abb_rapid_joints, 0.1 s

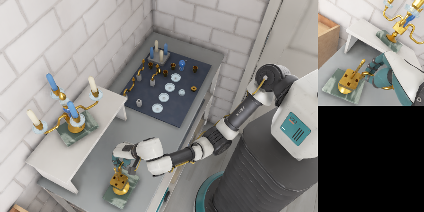R joints 34 -1 80 -32 -82 57, 602 -309 197, 20 0 -98, 52 -85 10, 4, tips 15 38 124, 24 57 125, 7 57 125, -10 43 56, -22 42 51. Torso joints 458. Base. Camera 697 174 1272, -29 -50 -82, -86 51 -1
MoveAbsJ [33.9,-1.1,80.0,-32.2,-82.2,57.2], vmax, fine, tool0;
g_MoveTo 4.3;
Set_thumb [15.5,38.0,124.3];
Set_index [24.5,57.2,125.5];
Set_middle [6.8,57.3,125.5];
Set_ring [-10.3,42.9,55.5];
Set_little [-22.2,41.6,50.5];
Set_torso [458.2];
Set_base [0.0,0.0,0.0];

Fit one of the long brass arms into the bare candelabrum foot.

MoveAbsJ [32.7,-1.9,78.7,-34.2,-80.2,59.1], vmax, fine, tool0;
g_MoveTo 0.0;
Set_thumb [18.9,59.3,116.0];
Set_index [21.6,46.0,120.7];
Set_middle [5.6,45.8,119.6];
Set_ring [-10.6,42.4,56.0];
Set_little [-21.9,41.5,50.5];
Set_base [0.1,0.0,0.0];
